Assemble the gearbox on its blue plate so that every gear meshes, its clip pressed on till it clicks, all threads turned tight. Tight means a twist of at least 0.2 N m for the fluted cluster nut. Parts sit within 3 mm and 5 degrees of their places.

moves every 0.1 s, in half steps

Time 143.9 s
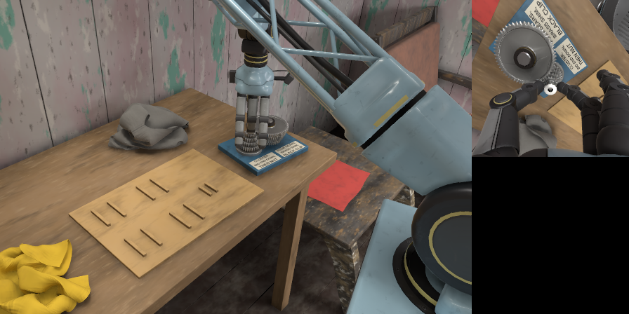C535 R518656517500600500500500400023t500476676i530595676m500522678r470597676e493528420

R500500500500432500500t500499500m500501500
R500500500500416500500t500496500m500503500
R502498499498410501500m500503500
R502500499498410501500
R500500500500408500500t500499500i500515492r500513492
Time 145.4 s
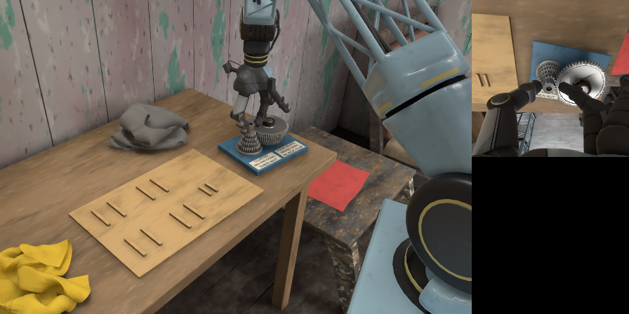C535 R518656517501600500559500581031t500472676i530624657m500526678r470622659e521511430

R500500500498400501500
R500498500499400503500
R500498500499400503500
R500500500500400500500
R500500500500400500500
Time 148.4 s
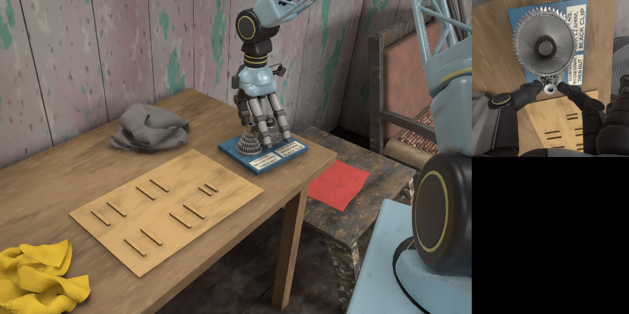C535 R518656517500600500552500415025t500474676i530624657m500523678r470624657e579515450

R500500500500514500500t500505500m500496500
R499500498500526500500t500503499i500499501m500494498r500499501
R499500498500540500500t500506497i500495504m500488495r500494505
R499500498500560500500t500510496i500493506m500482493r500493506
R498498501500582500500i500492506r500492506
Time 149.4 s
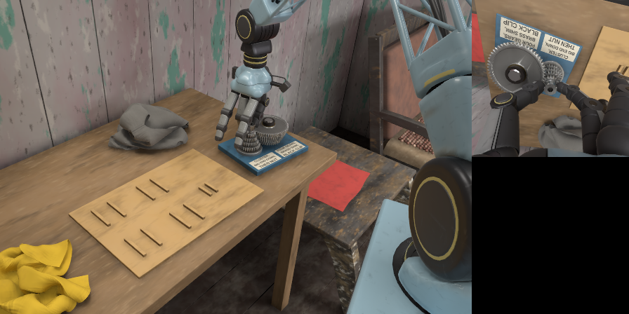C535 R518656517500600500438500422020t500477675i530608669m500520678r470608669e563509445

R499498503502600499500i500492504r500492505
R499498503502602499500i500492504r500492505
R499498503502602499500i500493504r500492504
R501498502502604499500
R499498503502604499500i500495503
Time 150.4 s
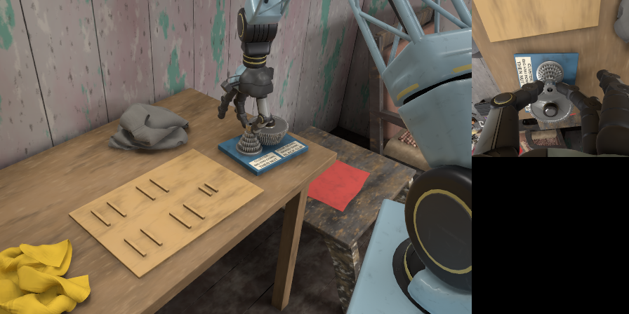C535 R517656517500600500447500585020t500476676i530595676m500520678r470595677e537507436

R504498503500606500500
R504498500500606500500t500511496m500484494
R504498500501604497500
R504498500501602497500
R504500500501600497500
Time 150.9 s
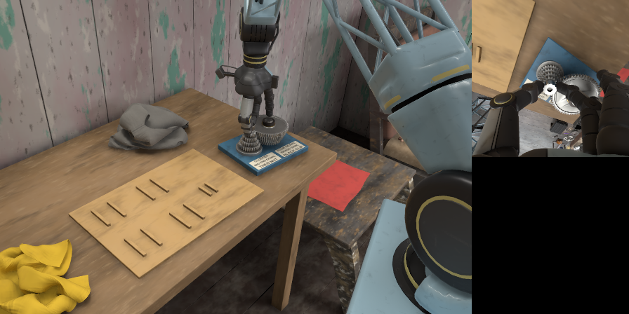C535 R517656517500600500540500592020t500476676i530595676m500520678r470594677e525510432

R504498500500600500500
R504498500500600500500
R504500498502598499500
R504498498501594497500
R504498498499582498500
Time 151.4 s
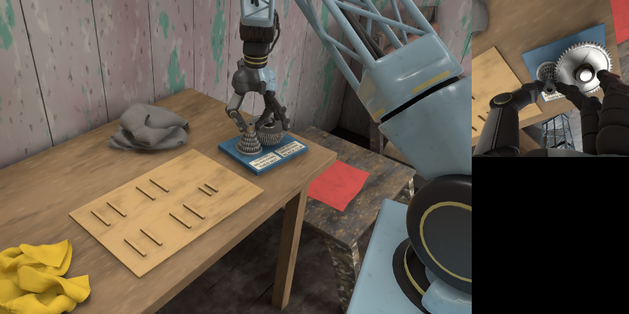C535 R518656517500600500597500525020t500476676i530595676m500519678r470594677e514514427

R502500499500566500500
R502500499500540500500
hold
hold
hold
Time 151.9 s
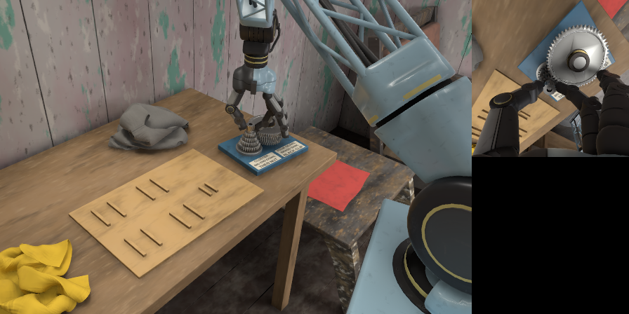C535 R518656517500600500600500494020t500476676i530595676m500519677r470594677e510516426

Rt500521492i500504498m500473488r500504498
Rt500532484m500457475r500505498
R502500499500502500500t500535481i500502499m500453470r500502499
R502498499500508500500t500536482i500499500m500452470r500499500
R502498499500516500500t500535482i500498501
R502498499500522500500i500498501r500498501
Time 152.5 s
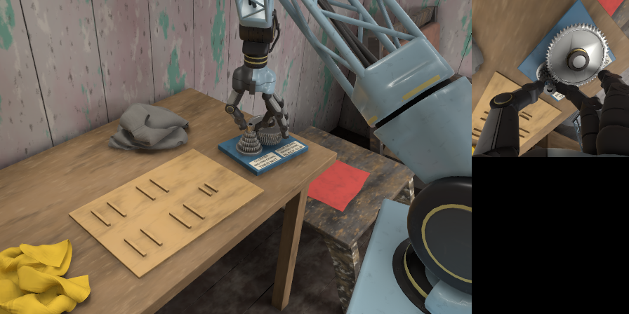C535 R518656517500600500599500488018t500477675i530596675m500518677r470596676e509517426

R502498499500524500500
R502498499500528500500
R502498499502530499500
R502498499502530499500
R502498499500526500500
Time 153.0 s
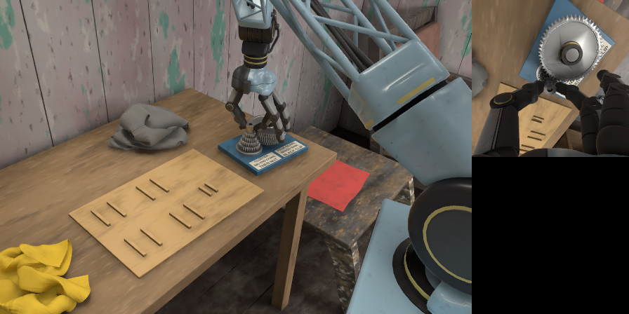C535 R518656517500600500593500464018t500477675i530595676m500518677r470595676e506518425

R503498501500522500500
R503498501500516500500
hold
hold
hold
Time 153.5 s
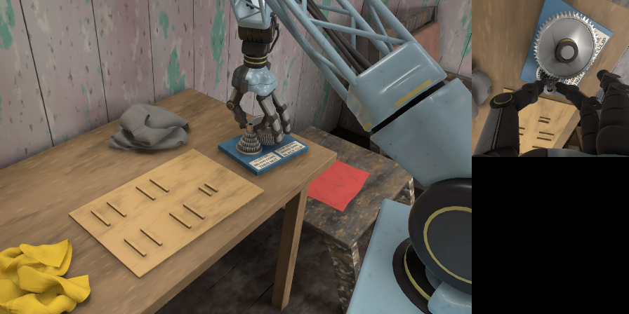C535 R518656517500600500589500455018t500477675i530595676m500518677r470595676e505519424

R502498499500508500500
R502498499500512500500
R502498499500510500500
hold
hold
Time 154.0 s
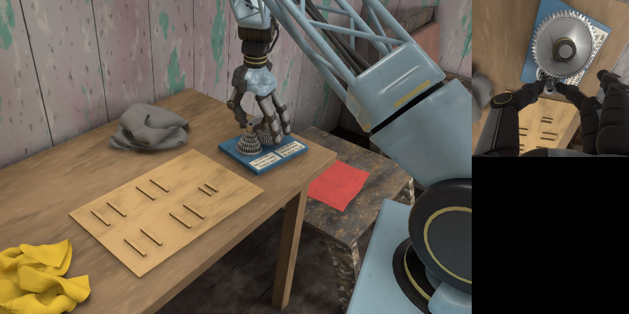C535 R518656517501600500587499450018t500477675i530595676m500518677r470595676e504520424

Rt500527488m500462480
R503496501t500510497m500486495
Rt500499500m500499500
R503494501m500501500
R502490499t500500499
R500486500t500500499m500500499
R500476500t500499499m500502499
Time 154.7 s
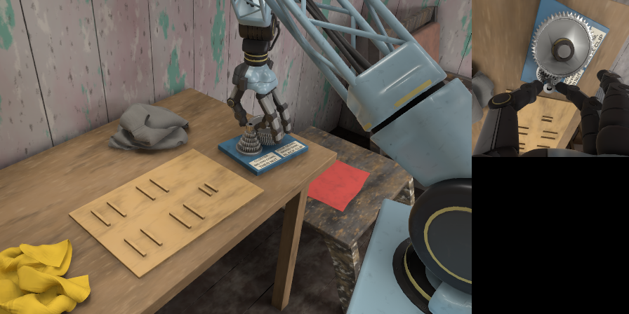C535 R518654517500600500586500449023t500474675i530595676m500521678r470595676e504519424

R502466499t500494500i500510495m500509500r500510495
R502460492503500501500t500489500i500517491m500513500r500517491
R503460485506500499500t500488501i500517490m500513501r500519489
R503460480516500496500t500492501i500516489r500515489
R504460477525500496500t500497500i500514490r500511491
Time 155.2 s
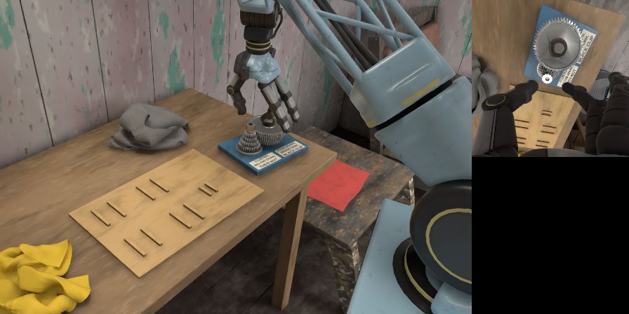C535 R519645515501600506586502449048t500463676i530613666m500534678r470614666e504510416

R505456472531500494500t500499500i500510492r500510492
R509452470535500492500i500506495
R507456471536500492500r500504497
R506462474536500492500r500501499
R505470479535500492500i500501499
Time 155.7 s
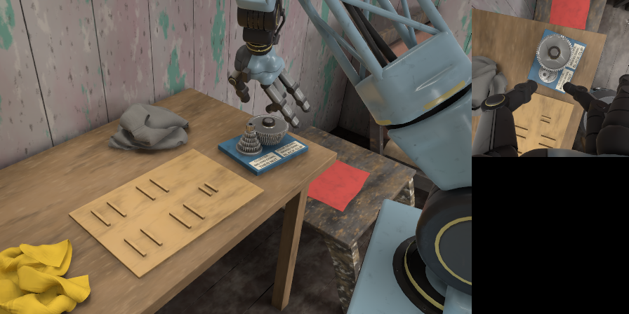C535 R521633508506593536587513452049t500462676i530624658m500535678r470624657e504495396

R504476482534500491500
R503484485530500493500r500502498
R500490488527500495500
R502494495520500496500
R500496496516500496500
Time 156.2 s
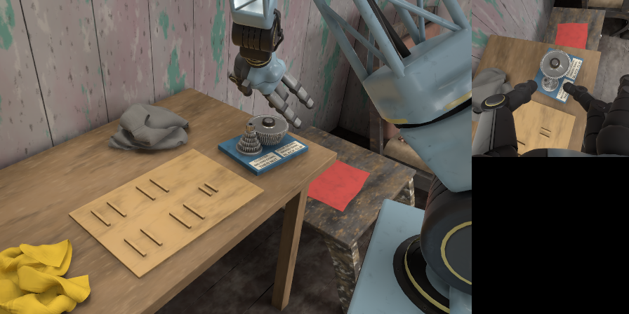C535 R522629505511581558588520456050t500462676i530624657m500535678r470623659e506488387

R501494493511502496500
R502494495508502498500
R500498496
hold
hold
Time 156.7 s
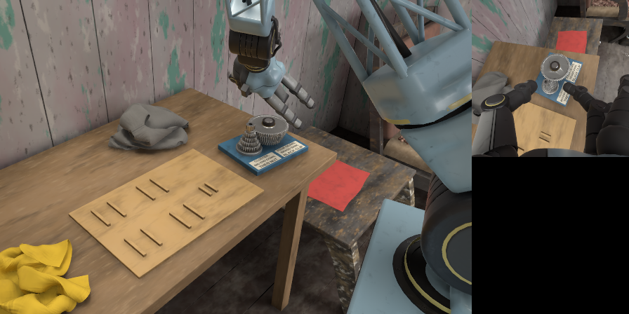C535 R522628504513577563588521457050t500462676i530624657m500535678r470623659e505488385

hold
hold
hold
hold
hold
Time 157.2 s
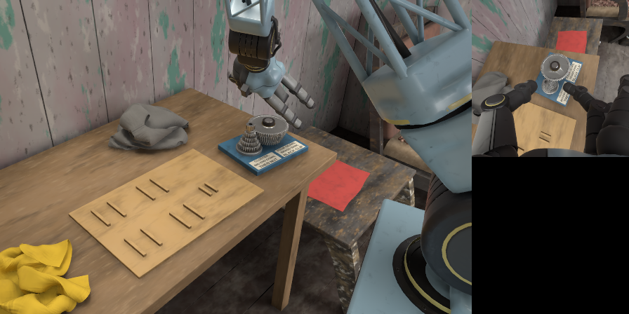C535 R522628504513577563588521457050t500462676i530624657m500535678r470623659e505488385

hold
hold
hold
hold
hold
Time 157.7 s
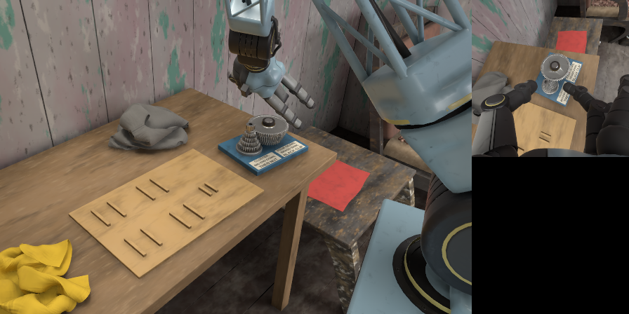C535 R522628504513577563588521457050t500462676i530624657m500535678r470623659e505488385

done
